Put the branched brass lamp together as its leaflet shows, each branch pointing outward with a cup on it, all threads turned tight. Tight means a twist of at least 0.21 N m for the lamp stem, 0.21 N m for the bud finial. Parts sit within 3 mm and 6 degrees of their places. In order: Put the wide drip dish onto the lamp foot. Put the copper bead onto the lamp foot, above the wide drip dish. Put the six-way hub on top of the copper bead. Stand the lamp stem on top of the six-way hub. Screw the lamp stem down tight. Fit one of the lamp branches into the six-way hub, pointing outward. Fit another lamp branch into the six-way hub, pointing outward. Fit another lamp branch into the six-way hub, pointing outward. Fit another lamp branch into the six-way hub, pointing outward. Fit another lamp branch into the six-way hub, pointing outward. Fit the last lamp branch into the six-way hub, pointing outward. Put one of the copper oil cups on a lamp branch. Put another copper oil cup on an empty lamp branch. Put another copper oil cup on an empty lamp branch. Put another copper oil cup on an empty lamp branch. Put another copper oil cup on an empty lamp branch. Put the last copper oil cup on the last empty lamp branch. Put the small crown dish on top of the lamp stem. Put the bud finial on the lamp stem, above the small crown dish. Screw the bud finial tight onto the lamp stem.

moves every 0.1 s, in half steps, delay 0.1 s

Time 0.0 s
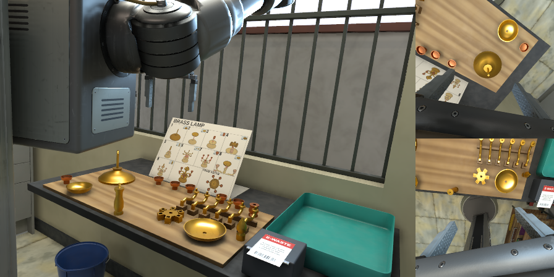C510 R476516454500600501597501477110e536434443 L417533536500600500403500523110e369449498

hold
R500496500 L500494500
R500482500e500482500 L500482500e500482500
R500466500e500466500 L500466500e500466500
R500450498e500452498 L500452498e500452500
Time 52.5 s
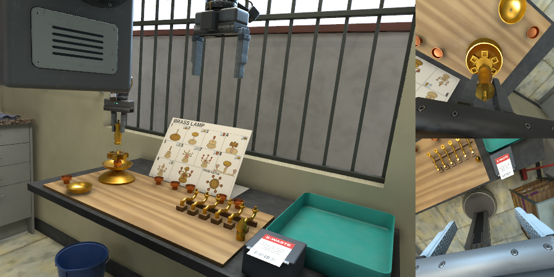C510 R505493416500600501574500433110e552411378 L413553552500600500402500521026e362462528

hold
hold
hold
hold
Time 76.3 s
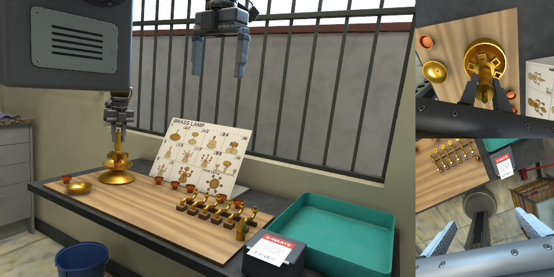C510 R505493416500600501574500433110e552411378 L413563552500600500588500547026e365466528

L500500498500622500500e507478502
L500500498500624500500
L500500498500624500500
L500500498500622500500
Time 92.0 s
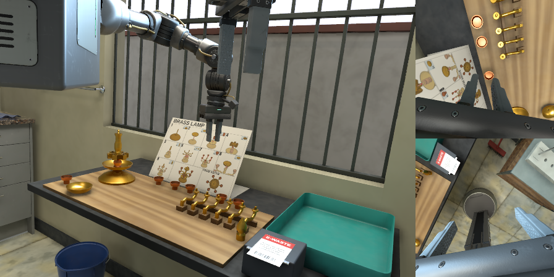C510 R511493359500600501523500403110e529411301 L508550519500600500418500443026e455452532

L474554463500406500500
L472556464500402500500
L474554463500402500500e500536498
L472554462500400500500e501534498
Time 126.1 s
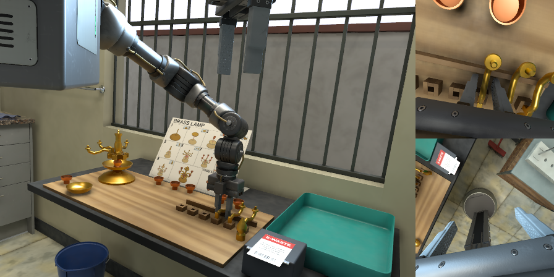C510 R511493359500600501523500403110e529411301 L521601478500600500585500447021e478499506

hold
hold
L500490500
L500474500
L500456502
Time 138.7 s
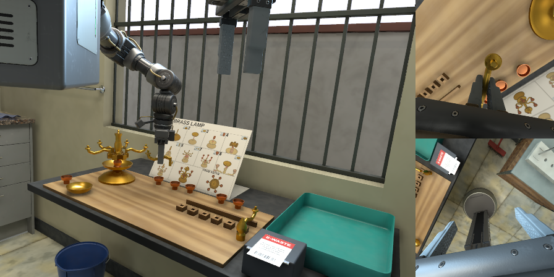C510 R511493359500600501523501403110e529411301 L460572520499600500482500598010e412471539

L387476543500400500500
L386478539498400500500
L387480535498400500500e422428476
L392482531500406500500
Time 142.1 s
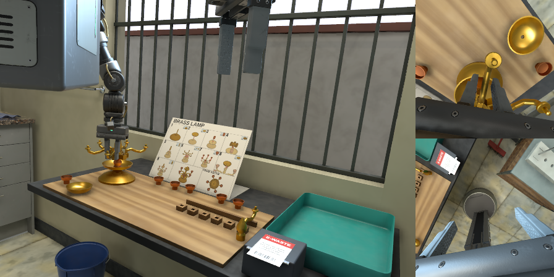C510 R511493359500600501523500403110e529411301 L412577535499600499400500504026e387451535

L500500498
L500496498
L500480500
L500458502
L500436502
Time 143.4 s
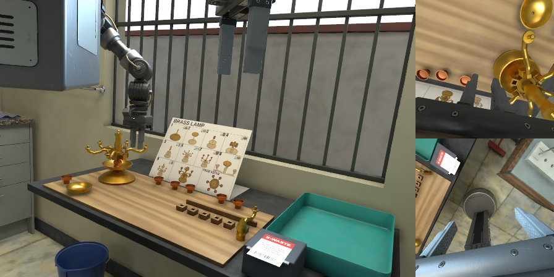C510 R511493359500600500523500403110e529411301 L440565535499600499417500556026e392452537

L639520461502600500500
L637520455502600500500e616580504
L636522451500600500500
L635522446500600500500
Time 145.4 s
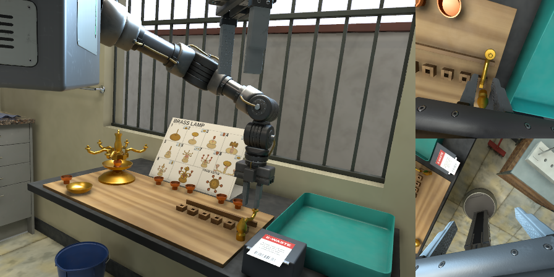C510 R511493359500600501523501403110e529411301 L541587466500600500585500447026e494488492

L501504498500500500500
L500500500
hold
hold
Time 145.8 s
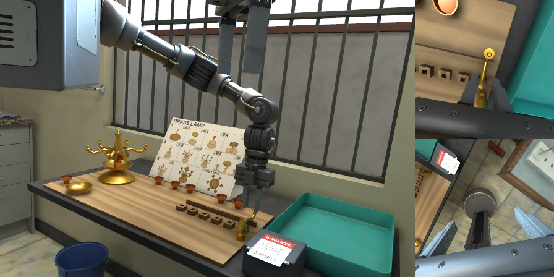C510 R511493359500600501523500403110e529411301 L541588466500600500585500447026e494489491

hold
hold
L498500500
L498500500
L498500500
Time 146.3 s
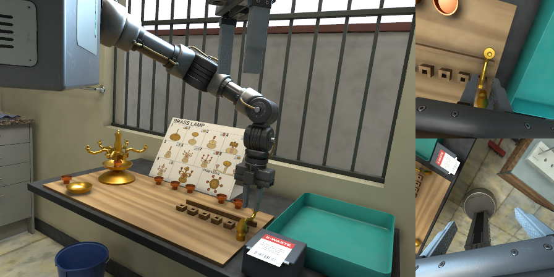C510 R511493359500600501523500403110e529411301 L541588466500600500585500447026e494489491

hold
hold
L499528502
L499554502
L496564501502500500500
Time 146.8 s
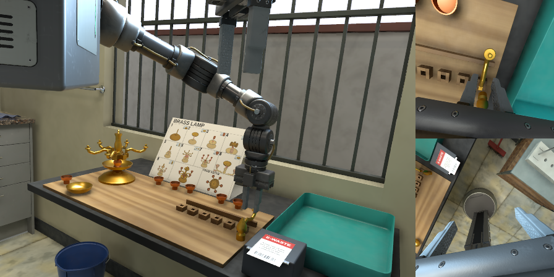C510 R511493359500600501523500403110e529411301 L540591466500600500585500447026e494490491

L500550500
L500536500
L500522500
L500510500
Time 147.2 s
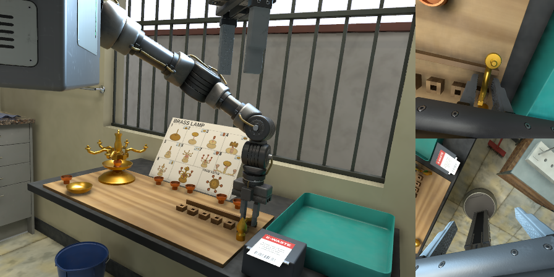C510 R511493359500600501523500403110e529411301 L540601466500600500585500447026e494496486

hold
hold
L500500500500500500474
hold
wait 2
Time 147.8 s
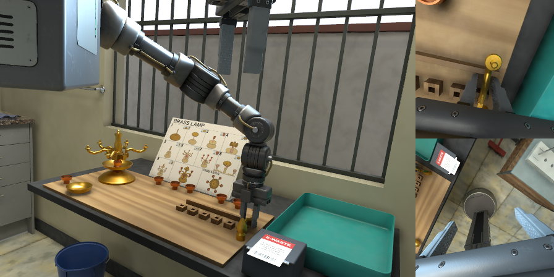C510 R511493359500600501523500403110e529411301 L540601466500600501585500447026e494497485

hold
hold
L500496500
L500482500
L500464500
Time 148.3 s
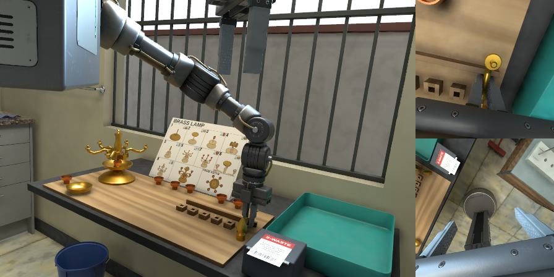C510 R511493359500600501523500403110e529411301 L540601466500600501585500447010e494497485

L500448500
L496440501
L479446514500506500500
L457456527498512500500
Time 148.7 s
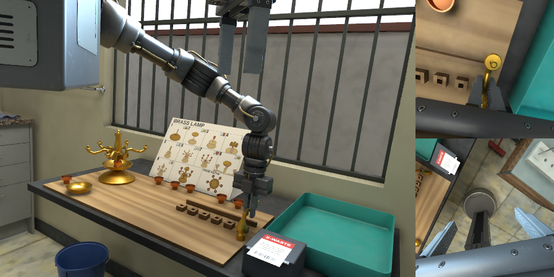C510 R511493359500600501523500403110e529411301 L540592466500600501585500447010e494492490

L428468549500522500500
L407472565500532500500
L389474575500542500500
L383474577499546502500e409462597
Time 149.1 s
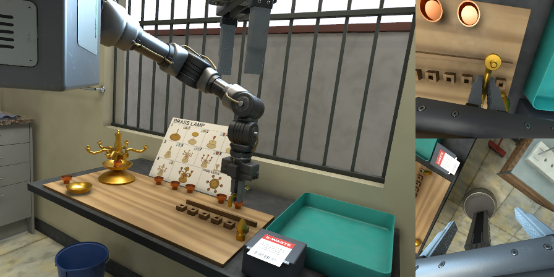C510 R511493359500600501523501403110e529411301 L528585475501600501576500435010e484486506

L381474577500548502500e403460588
L379474578500548502500e393460583
L381476577500548500500
L382474579498548500500
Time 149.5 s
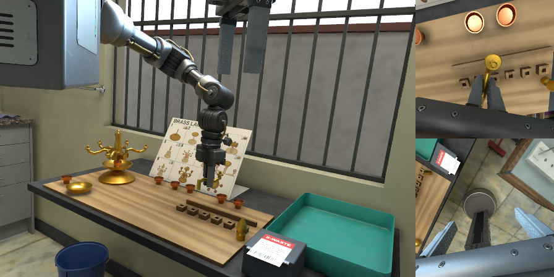C510 R511493359500600501523501403110e529411301 L505580491501600501551500414010e465479525

L382474579500548500500
L384474579500548500500
L381476577500548500500
L383474577500546500500
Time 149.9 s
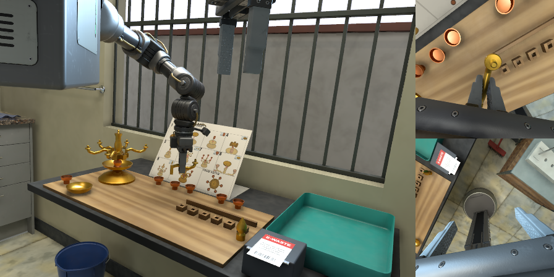C510 R511493359500600501523500403110e529411301 L481575507502600500520500402010e438472537

L383474577500546500500
L383474577500548500500
L383474577500550500500
L388476573500548500500
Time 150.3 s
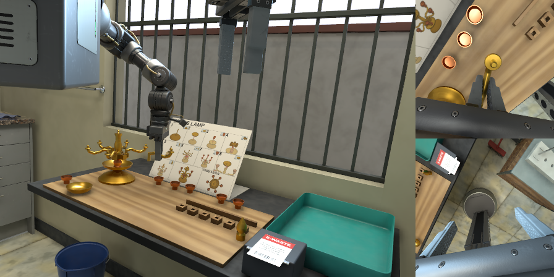C510 R511493359500600501523501403110e529411301 L457569523502600500487500401010e409464540

L398480569500546500500e392472473
L412486559500542500500e414478476
L427494547500534500500e437484481
L442500539500524502500e457488486
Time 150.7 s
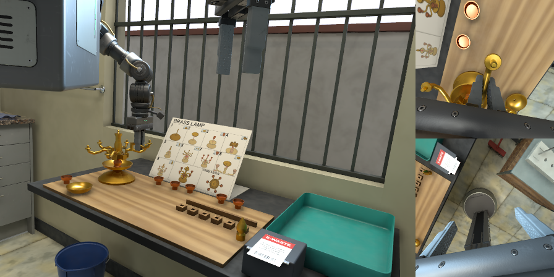C510 R510493359500600501523500403110e529411301 L437566536502600499457500410010e387458535

L463510526502514501500
L479516516
hold
L498504500
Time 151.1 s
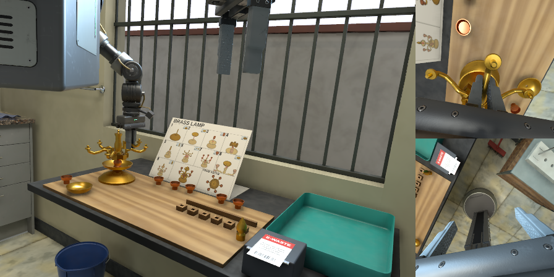C510 R511493359500600501523500403110e529411301 L428567542501600500447500415010e382457533

hold
hold
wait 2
L502500500
hold
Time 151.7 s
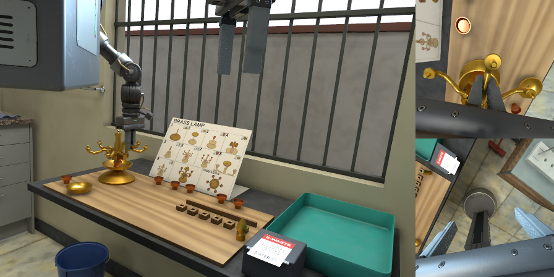C510 R511493359500600501523500403110e529411301 L428568542501600500447500415010e382457533

hold
L500498498
hold
hold
L499514502500502498500
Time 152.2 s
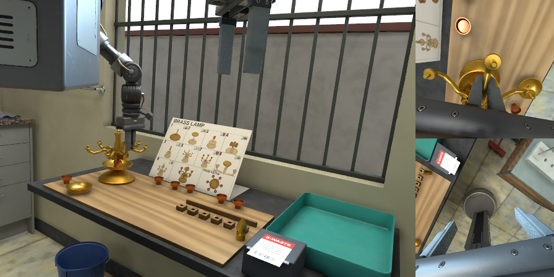C510 R511493359500600501523500403110e529411301 L428568542501600500447500415010e382457534

L499530504
L499540502
L500538500
L500528500
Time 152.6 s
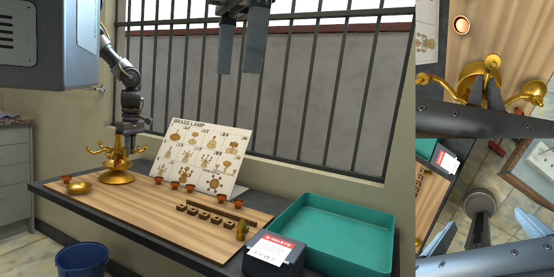C510 R511493359500600501523500403110e529411301 L428574543502600499446500416010e385458535

L500518500
hold
L500502500
hold
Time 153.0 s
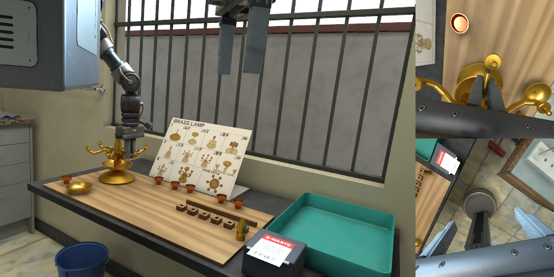C510 R511493359500600501523500403110e529411301 L428577543502600499446501416010e388459536

hold
L500500498500500500540
L500500498500500500540
L500500500500500498540
L500500500500500498540
L500500500500500500534
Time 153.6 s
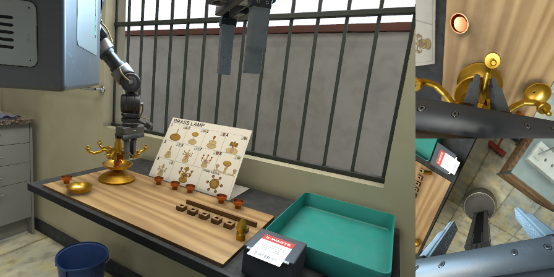C510 R511493359500600501523500403110e529411301 L428577543502600499446501416025e388459536

hold
hold
hold
L498488500
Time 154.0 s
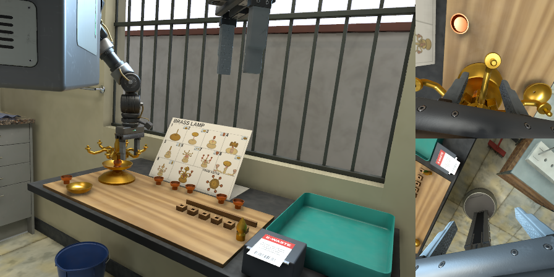C510 R511493359500600501523500403110e529411301 L428577543502600499446501416059e388459536

L498468499
L498446500
L498430499e454486483
L505432511500498500500
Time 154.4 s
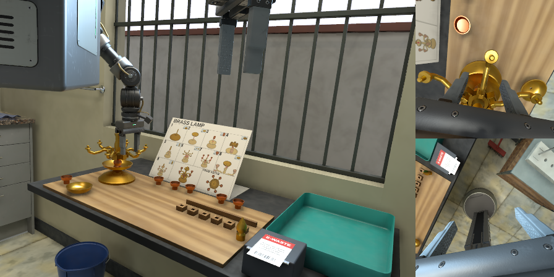C510 R511493359500600500523500403110e529411301 L428570543502600499446501416059e384457534

L518450531500492500500
L543476549500484502500
L577498559499476502500
L602524545500468502500
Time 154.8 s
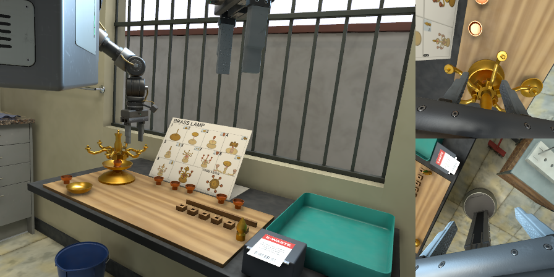C510 R510493359500600501523501403110e529411301 L433561549502600500452501412059e382456533

L611550514500460502500
L599572483500458502500
L573586469500458502500
L544588468500464502500
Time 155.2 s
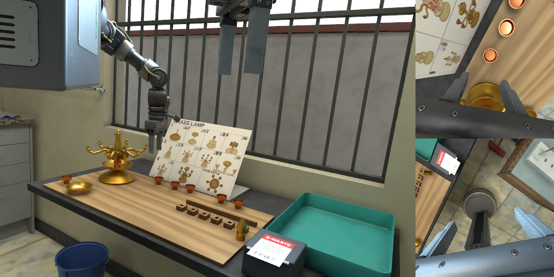C510 R511493359500600501523500403110e529411301 L453572551501600499477500403059e404463539

L523580476502472501500
L509564485502482500500e541526498
L502544493
L501524498500498500500
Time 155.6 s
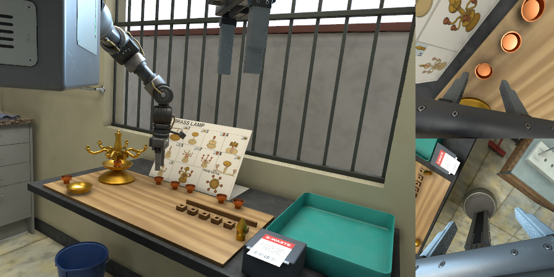C510 R511493359500600501523500403110e529411301 L458587547500600500495500400059e417470539

hold
hold
hold
L500500500
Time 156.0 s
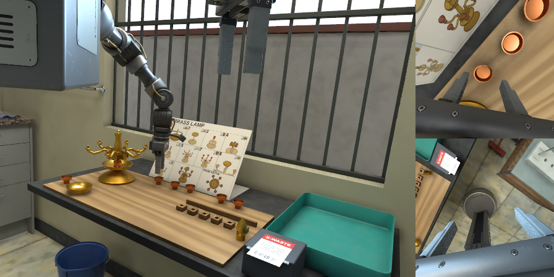C510 R511493359500600501523500403110e529411301 L458589547499600500495500400059e419472539

L500504502
L499524502500500498500
L497544505
L495550503
L500542502
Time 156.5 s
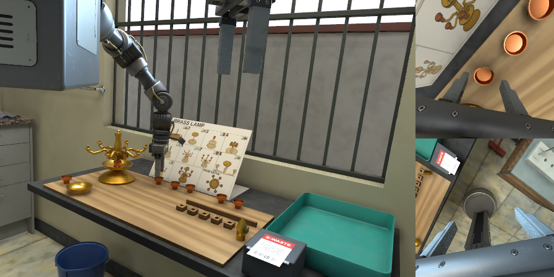C510 R511493359500600501523500403110e529411301 L458594548500600500495500400059e421474539

L500530500
L500518500
L500508500
hold
